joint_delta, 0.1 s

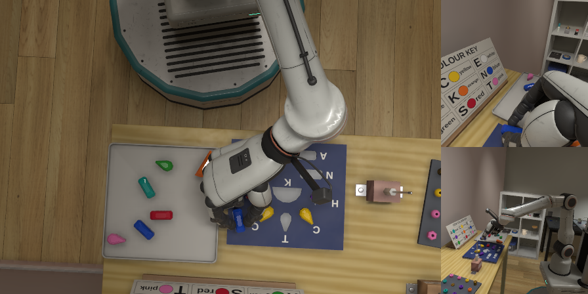R joints -14 2 108 -73 72 119, 654 -22 65, 55 -1 -84, -1 -100 0, 3, tips 22 48 176, 23 81 178, 10 64 89, -15 60 80, -31 59 72. Torso joints 285. Base. Camera 579 -42 1011, -7 1 -100, 15 99 0

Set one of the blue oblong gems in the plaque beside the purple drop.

R493451553526417471497t501510498i501492497m500500500r500500500l501500500
